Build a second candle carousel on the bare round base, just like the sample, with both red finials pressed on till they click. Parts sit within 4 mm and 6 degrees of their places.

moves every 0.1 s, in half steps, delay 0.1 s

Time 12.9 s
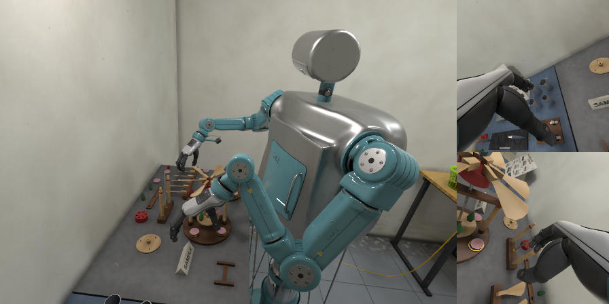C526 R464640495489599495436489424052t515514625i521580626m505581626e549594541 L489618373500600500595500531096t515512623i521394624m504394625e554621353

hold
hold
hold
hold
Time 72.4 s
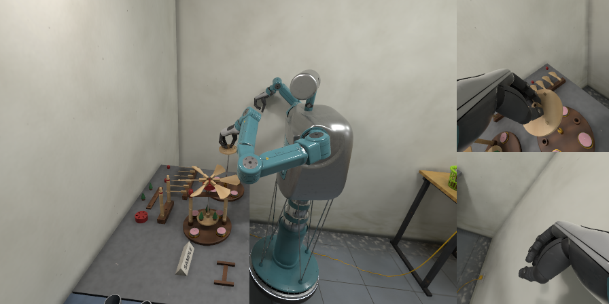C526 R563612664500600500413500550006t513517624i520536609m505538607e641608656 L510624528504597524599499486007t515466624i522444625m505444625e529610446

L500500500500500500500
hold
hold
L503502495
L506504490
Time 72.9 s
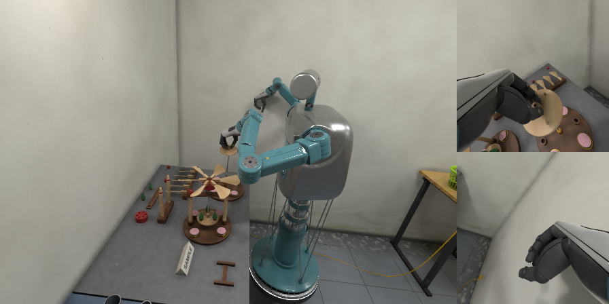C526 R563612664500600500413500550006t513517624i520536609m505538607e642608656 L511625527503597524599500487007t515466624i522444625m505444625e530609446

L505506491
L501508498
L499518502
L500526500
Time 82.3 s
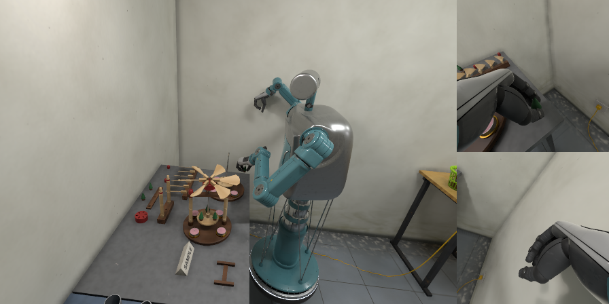C526 R563612664500600500413500550006t513517624i520536609m505538607e641608656 L539677563514590542597496477014t515470624i521441626m504439625e553652465

L483474405488482493500e492486445
L482482402488482493500e498486439
L477486404490482494500e501484434
L473488406490484494500e503480430
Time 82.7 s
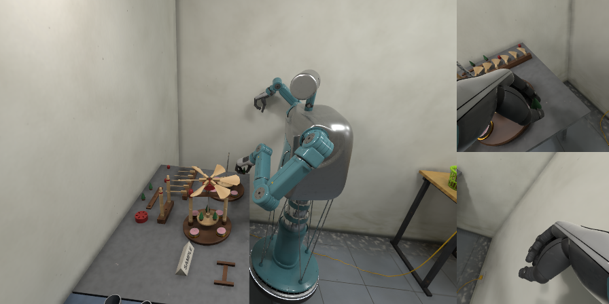C526 R563612664500600500413500550006t513517624i520536609m505538607e641608656 L536672546513592537599490489014t515469624i521441626m504439625e553650456

L463490407493484496500e506476430
L452488415497482498500e506472430
L439488430501482503500
L428488449503484506500
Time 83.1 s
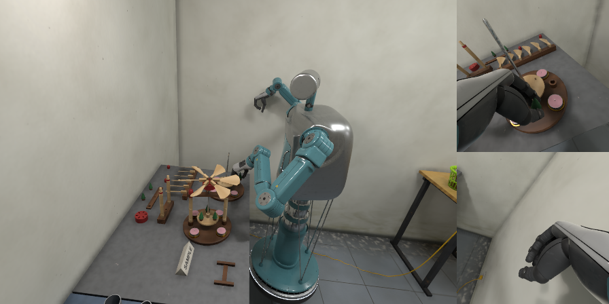C526 R563612664500600500413500550006t513517624i520536609m505538607e641608656 L528669526511593534599487503014t515469624i521441626m504439625e554645440

L421494469507486511500
L421500485514486515500
L439506502516488516500
L460508514513492514500
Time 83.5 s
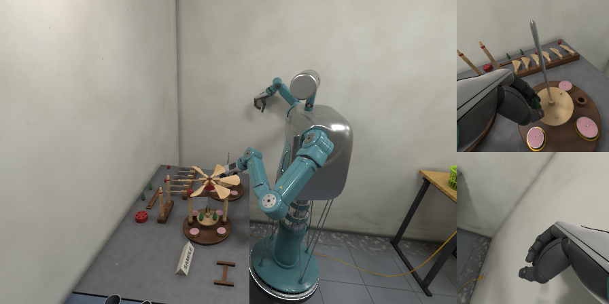C526 R563612664500600500413500550006t513517624i520536609m505538607e641608656 L512668519500591541599494513014t515469624i521441626m504439625e555641433

L482506515507496511500
Lt502496499m500501500
hold
L500500500
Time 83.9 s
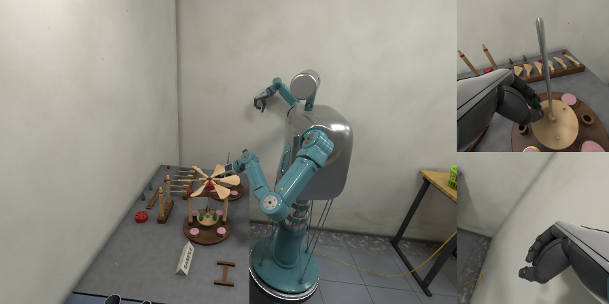C526 R563612664500600500413500550006t513517624i520536609m505538607e641608656 L506669521492588546599500517014t515470624i521441626m504439625e557644434

hold
L498504499
L496508500
L497508501
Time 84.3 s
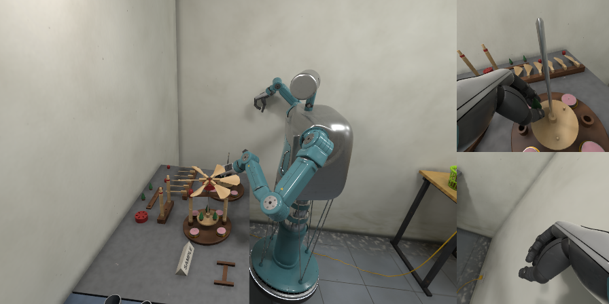C526 R563612664500600500413500550006t513517624i520536609m505538607e641608656 L506669521492588546599501517014t516470624i521441626m504439625e557644434

L500508500
L500510500
L500514500e500498496
L500514500
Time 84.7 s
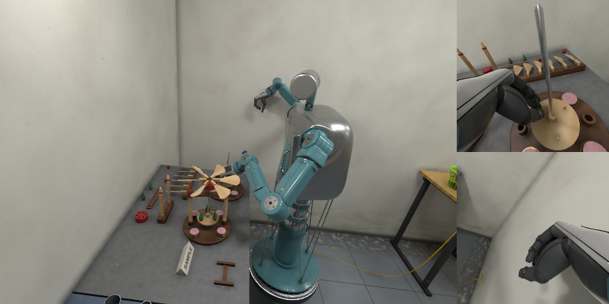C526 R563612664500600500413500550006t513517624i520536609m505538607e641608656 L505671521492588546599500517014t516470624i521441626m504439625e558644434

L498512499
L500508500
hold
L499500502
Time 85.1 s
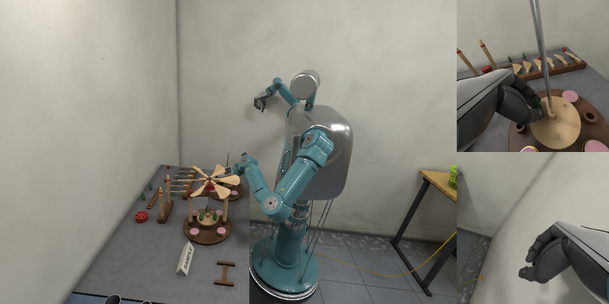C526 R563612664500600500413500550006t513517624i520536609m505538607e641608656 L505674521492588546599501517014t516470624i521441626m504439625e558644434

hold
hold
hold
hold
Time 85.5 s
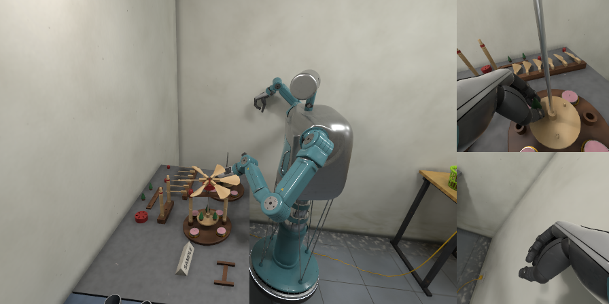C526 R563612664500600500413500550006t513517624i520536609m505538607e641608656 L505674521492588546599501517014t516470624i521441626m504439625e558644434

Lt500498500i500502499
Lt500499500i500501500
Lt500501500i500499500m500499500
Lt500502500i500498500m500498500
Lt500502500i500497500m500497500
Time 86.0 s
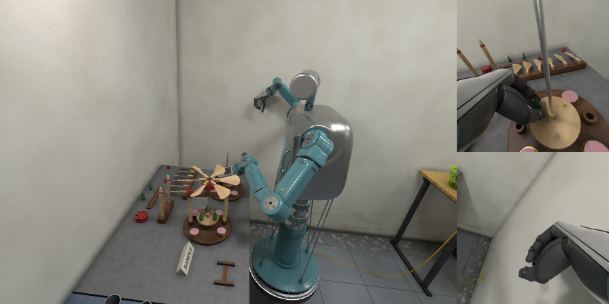C526 R563612664500600500413500550006t513517624i520536609m505538607e641608656 L505674521492588546599501517016t515471625i522441626m504439625e558644434

Lt500503500i500497500m500496500
Lt500506500i500489499m500493500
Lt500504500i500491499
Li500494499
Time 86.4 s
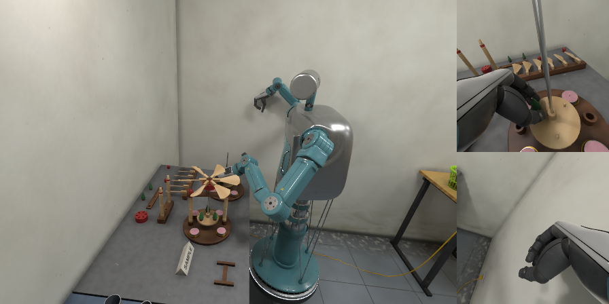C526 R563612664500600500413500550006t513517624i520536609m505538607e641608656 L505674521492588546599501517025t515475625i522435626m504434625e558644434

hold
hold
hold
L500482500i500501500
L500464500
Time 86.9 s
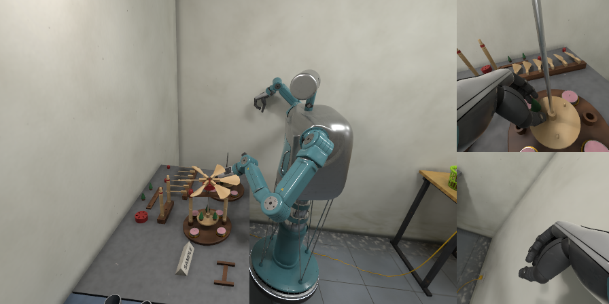C526 R563612664500600500413500550006t513517624i520536609m505538607e641608656 L505674521492588546599501517032t515477625i522430625m504430625e558644434

L499448495502504501500
L495436488506508501500
L492424474506510501500
L486414460504508500500e484446456
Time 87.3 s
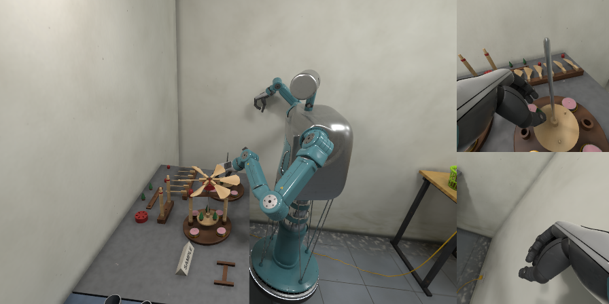C526 R563612664500600500413500550006t513517624i520536609m505538607e641608656 L505663520493587548599501514031t515477625i522431625m504430625e555641432

L485408454503506499500e484438456
L485406454502504497500
L489402464
L493400473499498497500
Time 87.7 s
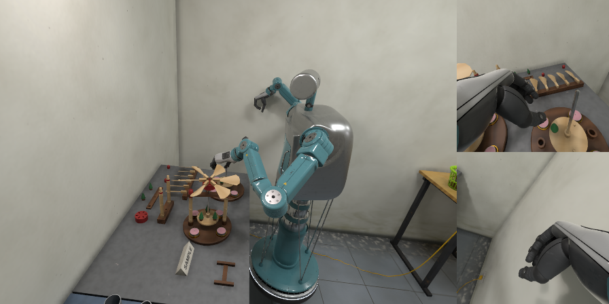C526 R563612664500600500413500550006t513517624i520536609m505538607e641608656 L502644511495586551600500509031t515477625i522431625m504430625e552629424

L497398482497494498500
L502400489494492499500
L506414494493492500500
L509432496495492501500
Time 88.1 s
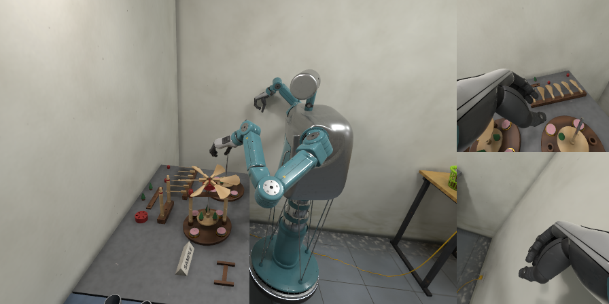C526 R563612664500600500413500550006t513517624i520536609m505538607e642608656 L501620506494587548599499514031t515477625i522431625m504430625e542616426

L505462499
L503488499
L500500500
hold
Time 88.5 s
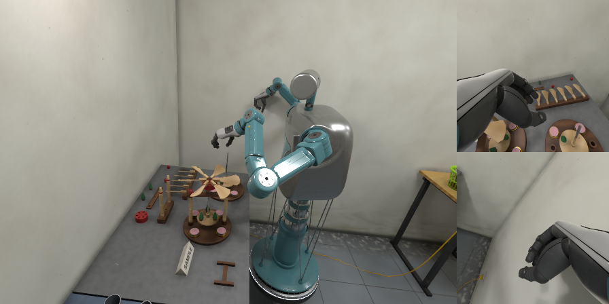C526 R563612664500600500413500550006t513517624i520536609m505538607e642608656 L503613506492588546599500516031t515477625i522431625m504430625e540613428

hold
R500490500e489506503 L500490500e502492501
R503476499e479504504 L500476500e504484505
R503462499e476490505 L502460501e507474508
R502452501500500500500e475478507 L503450499499500502500e506468513
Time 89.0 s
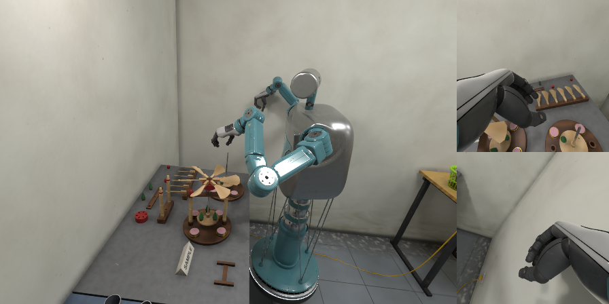C526 R563609664500600500413500550006t513517624i520536609m505538607e638608657 L503609506492588547599500516031t515477625i522431625m504430625e540609429

R500442500e472470509 L501442498e503462515
R500450500e480468507 L500452500e505464512
R498456499e486468504 L499458502e507466508
R500460500e487468502 L500458500e508466507
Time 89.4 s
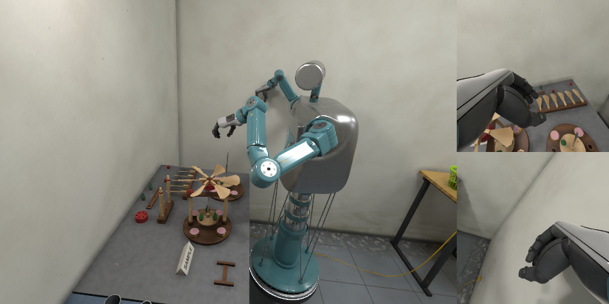C526 R563599664500600500413500550006t513517624i520536609m505538607e634603659 L503599506492588546599501516031t515477625i522431625m504430625e541603431

R500458500e486468501 L500458500e507466508
R500460500e486470501 L498462499e507468508
R497464501e484474500 L497464501e507472508
R497472501e486482496 L497472501e511478509
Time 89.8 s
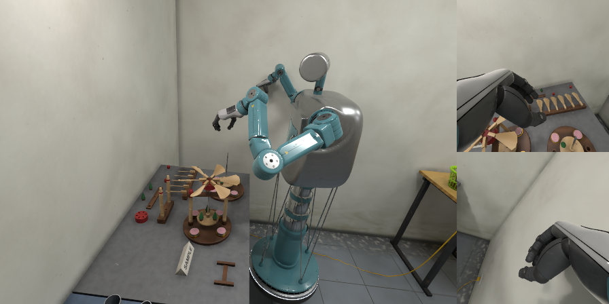C526 R563590664500600500413500550006t513517624i520536609m505538607e631596659 L503590506492588546599501516031t515477625i522431625m504430625e543596433

Re487494495 L499486502501500498500e509492508
Le504504505
hold
L498498499
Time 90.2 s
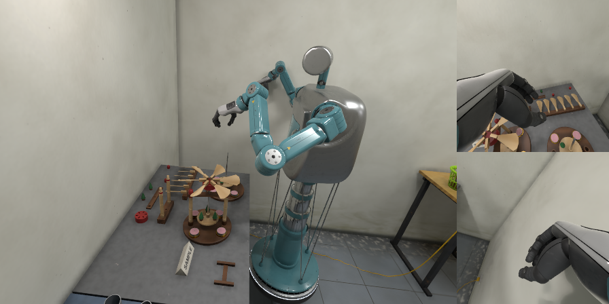C526 R563586664500600500413500550006t513517624i520536609m505538607e629594658 L503587506493588546599500516031t515477625i522431625m504430625e544594435

hold
hold
B502503502
L500500500 B505510505
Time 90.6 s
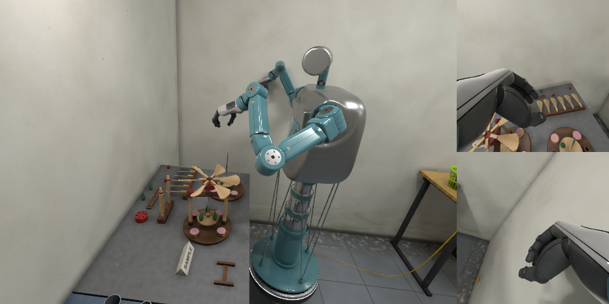C526 R563586664500600500413500550006t513517624i520536609m505538607e629594658 L502587506493588546599500516031t515477625i522431625m504430625e544594435

B509518509
B513525514
B516532518
B520539521
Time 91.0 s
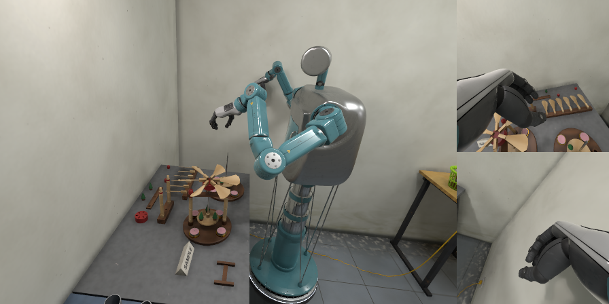C526 R555586656500600500412500548006t513517624i520536609m505538607e621594652 L499587496491588546598500519031t515477625i522431625m504430625e543594426

B523544524
B525549527
B526554529
B528557530
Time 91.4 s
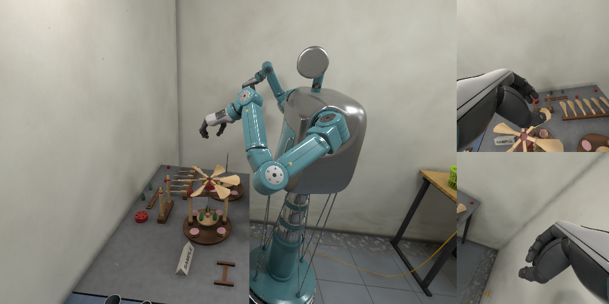C526 R532586628500600500408500540006t513517624i520536609m505538607e594594626 L489587464487588545596500527031t515477625i522431625m504430625e539594394

B529559532
B530560533
B530560533
B529560532
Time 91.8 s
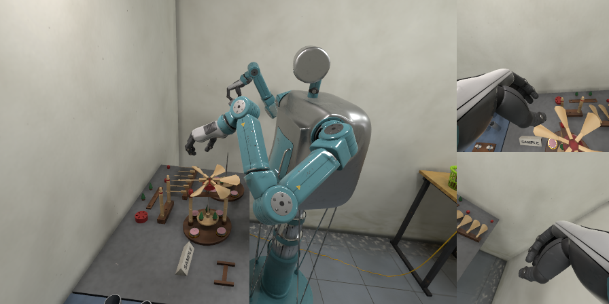C526 R510586597500600500405500532006t513517624i520536609m505538607e576594605 L483587430483588544593500536031t515477625i522431625m504430625e538594369

B528558531
B527555530
B526551528
B523546526
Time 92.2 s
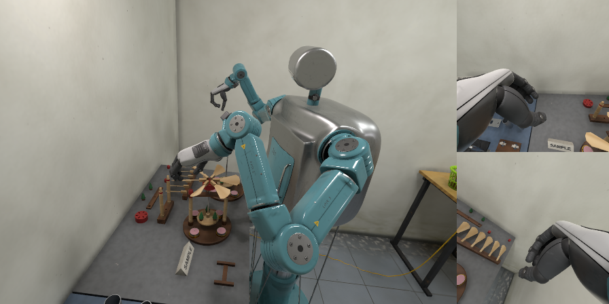C526 R490586561500600500402500522006t513517624i520536609m505538607e554594575 L479587391479588542589500545031t515477625i522431625m504430625e539594336

B520540522
B518534519
B515528515
B511521511
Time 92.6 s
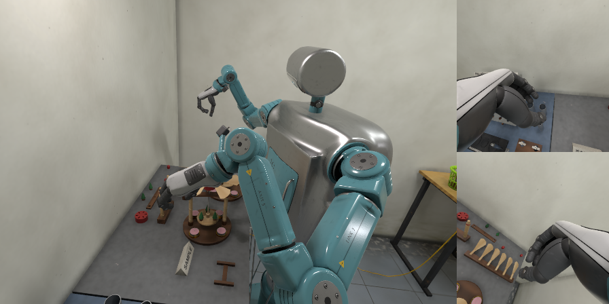C526 R477586533500600501401500515006t513517624i520536609m505538607e540594552 L478587364476588541586500551031t515477625i522431625m504430625e543594313

B506513507
B502505503
hold
hold
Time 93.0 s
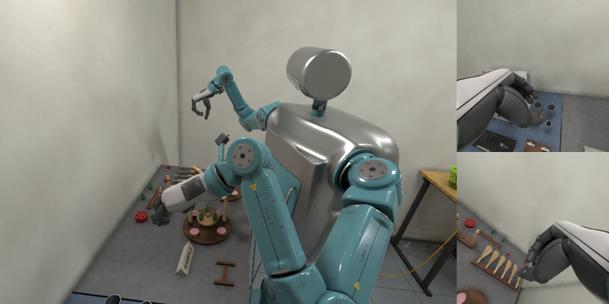C526 R473586524500600501401500513006t513517624i520536609m505538607e536594544 L478587354475588540585500553031t515477625i522431625m504430625e544594305

R498500499
hold
hold
hold
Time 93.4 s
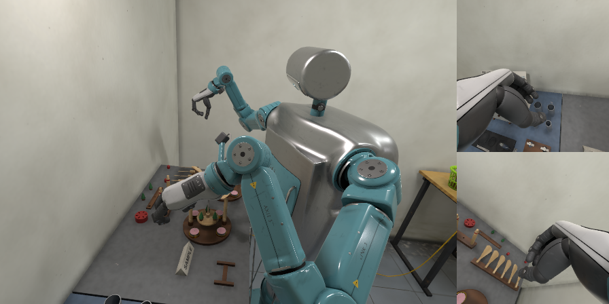C526 R473586524500600500401500513006t513517624i520536609m505538607e536594544 L478587355475588540585500553031t515477625i522431625m504430625e544594305

R488520500497504501500t502509500i501518512m500515512e513502501
R474540497495510501500t502506500i501531515m499530517e526502503
R461560496490516501500i501528512m499526514e535498507
R454574496489518503500i500517506m499518507e530506501
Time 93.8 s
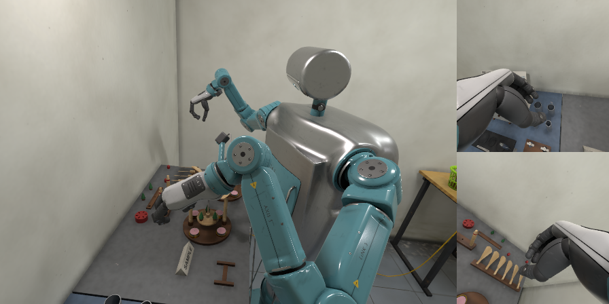C526 R471590524500600498401500516016t514522624i521553620m505553619e539594544 L478587355475588540585500553031t515477625i522431625m504430625e544594305

R449582496488520505500i500507502e519516495
R447584495487520506500e512524491
R446584497487520506500m500501500e501530487
R446584497487520506500
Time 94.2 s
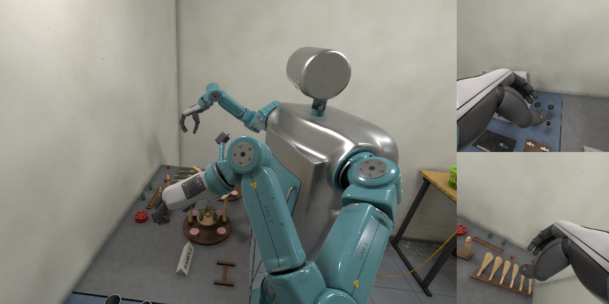C526 R460607523497599490405500530033t515523624i521570625m504571626e543596544 L478587355475588540585500553031t515477625i522431625m504430625e544594305

R446586497487520506500
R446584497489520507500
R446584497489520507500
R446584497488520509500
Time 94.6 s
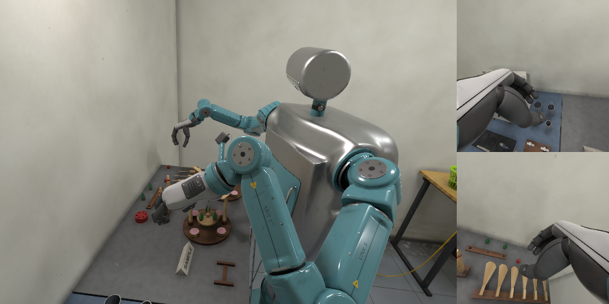C526 R449625522491598482410500544033t515523624i521571625m504571625e541601541 L478587355475588540585500553031t515477625i522431625m504430625e544594305

R445584499488520509500
R445584499489520507500
R447584500490520510500
R446586501490522510500
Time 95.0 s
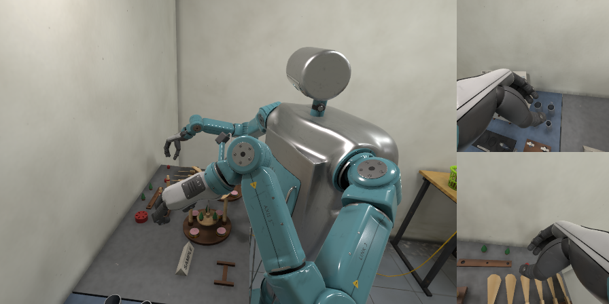C526 R435646521483595475418501558033t515523624i521571625m504571625e535611534 L478587355475588540585500553031t515477625i522431625m504430625e544594305

R446586501490520510500
R445584503490520510500
R446582506491520511500
R448580507492520509500
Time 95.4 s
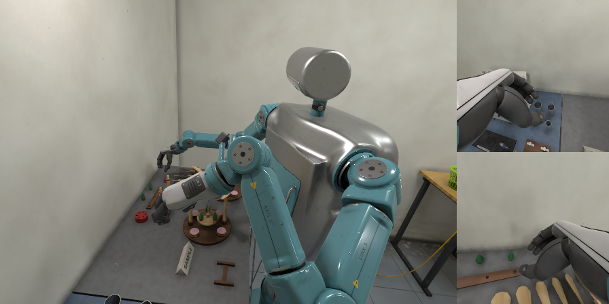C526 R425662522474592471426501568033t515523624i521571625m504571625e529618526 L478587355475588540585500553031t515477625i522431625m504430625e544594305

R457568507493516508500
R466552506495512509500
R480528502
hold
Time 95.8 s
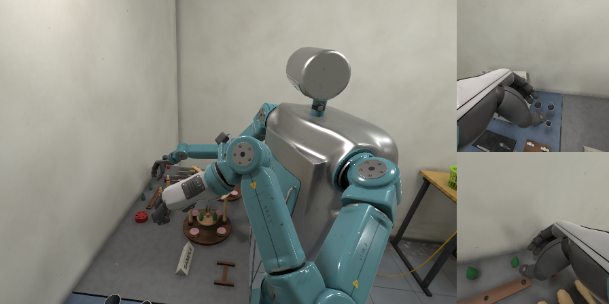C526 R416676523465589469435500576033t515523624i521571625m504571625e521623515 L478587355475588540585500553031t515477625i522431625m504430625e544594305

R497500501
hold
hold
R492514498
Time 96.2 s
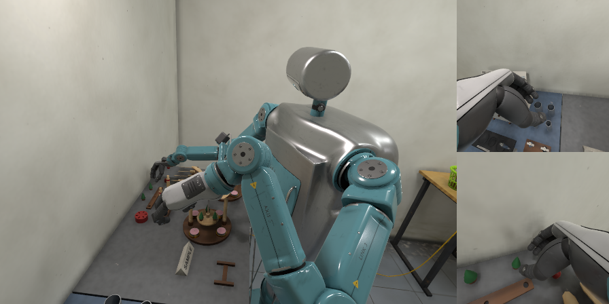C526 R415677523464588470435500576033t515523624i521571625m504571625e520623514 L478587355475588540585500553031t515477625i522431625m504430625e544594305

R485528494500502500500
R484538488
R483538486
R485536487
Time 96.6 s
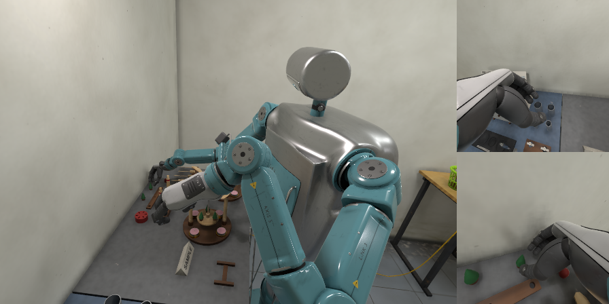C526 R412683521464588470436500577033t515523624i521571625m504571625e516624510 L478587355475588540585500553031t515477625i522431625m504430625e544594305

R486532488
R492520493
hold
R500500500
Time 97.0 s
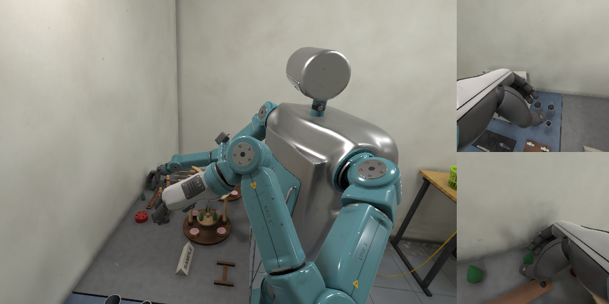C526 R409689520464588470436500577033t515523624i521571625m504571625e511623505 L478587355475588540585500553031t515477625i522431625m504430625e544594305

hold
Rt500503500i500498500m500497500
Rt500505500i500496500m500495500
Rt500505500i500496500m500495500
Rt500504500i500496500m500495500
Rt500504500i500496500m500495500
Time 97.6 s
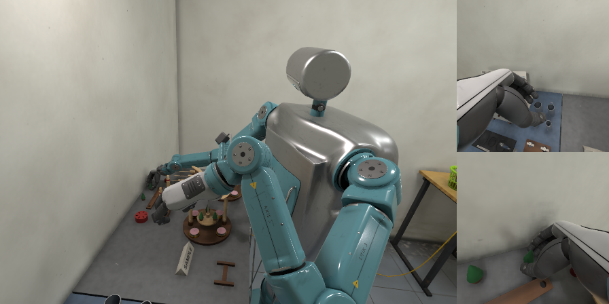C526 R409689520464588470436500577025t515527624i521567625m504567625e511623505 L478587355475588540585500553031t515477625i522431625m504430625e544594305

Rt500504500i500496500m500495500
Rt500504500i500495500m500495500
Rt500504500i500495500m500494500
Rt500501500i500499500m500499500
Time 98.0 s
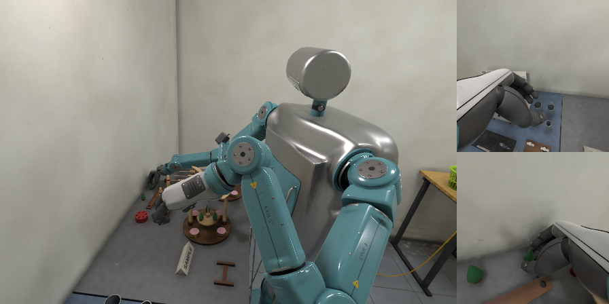C526 R409689520464588470436500577016t516531625i521562626m504560626e511623505 L478587355475588540585500553031t515477625i522431625m504430625e544594305

Rt500504499i500499499m500500499
R500500500
R499492502497496498500t500506498i500497499m500497499
R501482503495490497500t500505499
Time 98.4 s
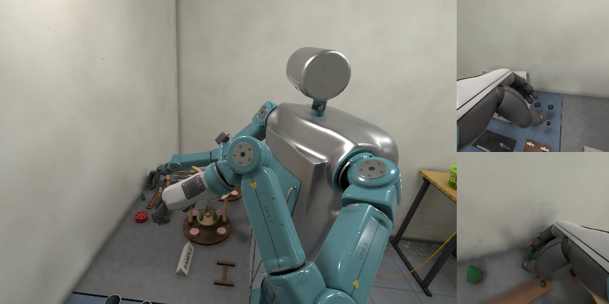C526 R409689520464588470436500577015t516531625i521562625m504560625e511623505 L478587355475588540585500553031t515477625i522431625m504430625e544594305

R506480506492482493500
R516480509489476491500
R529476517488470489500
R545470521491468488500
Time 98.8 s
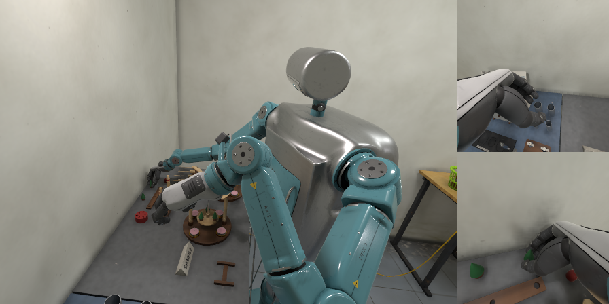C526 R412684521474588460426508567014t516532625i521561625m504560626e512618515 L478587355475588540585500553031t515477625i522431625m504430625e544594305

R563462527493466489500
R577460530497468489500e555466573
R585458533501470491500
R588460532501474494500
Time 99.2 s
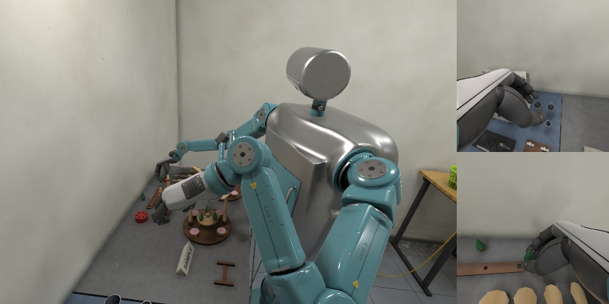C526 R424678526489588453415516550014t516532625i521561625m504560626e520613526 L478587355475588540585500553031t515477625i522431625m504430625e544594305

R590462528500474496500
R593466526501476498500
R596470521502476501500
R598474517501476503500
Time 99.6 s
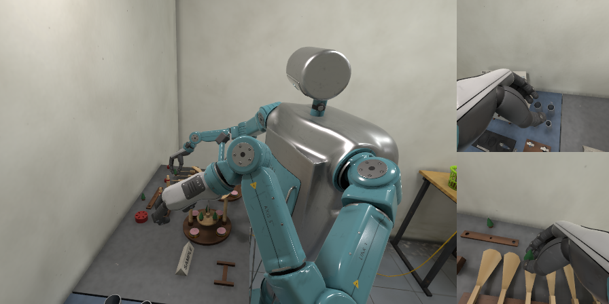C526 R444670532500588453407518533014t516532625i521561625m504559626e536605538 L478587355475588540585500553031t515477625i522431625m504430625e544594305

R600480514500476504500
R602486510499478506500
R604492507498478508500
R606498503497478510500
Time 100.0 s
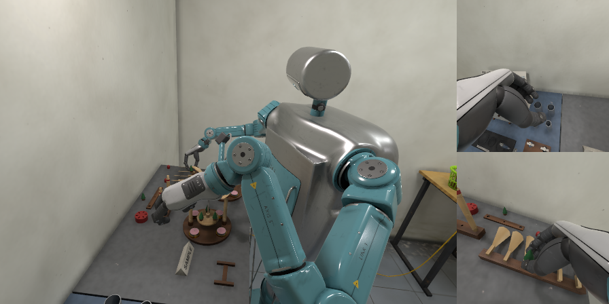C526 R465665535505589454402514517014t516532625i521561625m504560626e555603541 L478587355475588540585500553031t515477625i522431625m504430625e544594305

R606504503496478511500
R605508502497478510500
R602514503498478508500
R599518504498478508500
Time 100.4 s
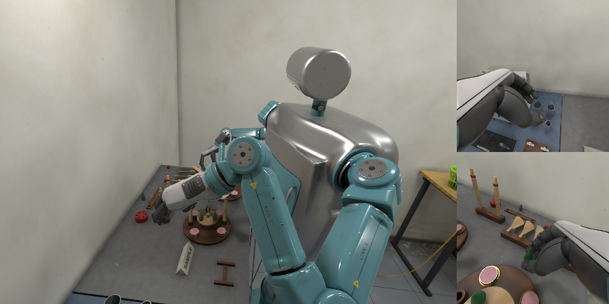C526 R488665535505588453400506501014t516532625i521561625m504560626e574605535 L478587355475588540585500553031t515477625i522431625m504430625e544594305

R583518504498482508500
R563514504499486506500
R536508502499490502500
hold
